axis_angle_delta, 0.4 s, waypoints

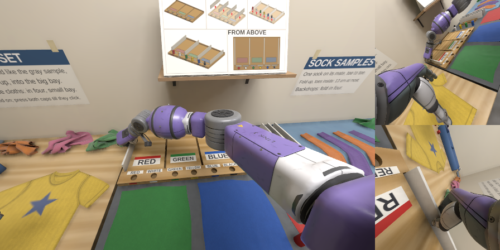R 701 -3 48, 49 -15 -86, 22 97 -4, 1, tips 15 37 124, 19 54 125, 4 52 124, -12 50 122. L 399 300 203, 0 0 -100, -64 77 0, 96, tips 15 12 123, 21 -106 124, 4 -106 125, -13 -107 122. Base. Head -28 36. Camera 174 -41 493, 71 -38 -59, -47 -88 0

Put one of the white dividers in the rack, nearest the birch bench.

right position: 0.0 -0.1 0.4; rotation: -0.15 0.94 -0.32 0.3; gripper: 0.0; thumb: 0.4 3.5 -1.7; index: 0.0 -2.1 -1.0; middle: 0.1 -0.8 -0.4; ring: 0.1 -0.4 -0.2
left position: 0.0 0.0 0.0
base: 0.0 0.0 0.0
